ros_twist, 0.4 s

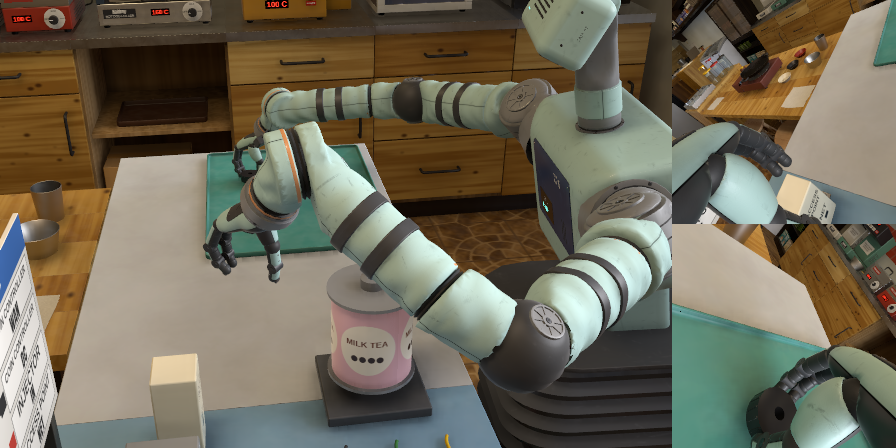R 627 -605 26, 0 0 -100, 77 -64 0, 36, tips 13 14 104, 19 63 105, 4 63 105. L 570 252 281, -8 -15 -99, -87 50 0, 50, tips 13 -8 105, 18 -71 106, 4 -70 106. Base. Camera 501 1094 776, -4 -89 -46, -100 5 -1

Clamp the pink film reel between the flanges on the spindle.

right_twist: {linear: {x: -0.001, y: 0.000, z: 0.034}, angular: {x: 0.00, y: 0.00, z: 0.00}}
right_gripper: {position: 0.021}
right_thumb: {thumb_x: 0.000, thumb_y: 0.000, thumb_z: 0.000}
right_index: {index_x: 0.000, index_y: 0.000, index_z: 0.000}
right_middle: {middle_x: 0.000, middle_y: 0.000, middle_z: 0.000}
left_twist: {linear: {x: 0.000, y: 0.000, z: 0.000}, angular: {x: 0.00, y: 0.00, z: 0.00}}
left_gripper: {position: 0.050}
left_thumb: {thumb_x: 0.000, thumb_y: 0.000, thumb_z: 0.000}
left_index: {index_x: 0.000, index_y: 0.000, index_z: 0.000}
left_middle: {middle_x: 0.000, middle_y: 0.000, middle_z: 0.000}
cmd_vel: {linear: {x: 0.000, y: 0.000}, angular: {z: 0.000}}
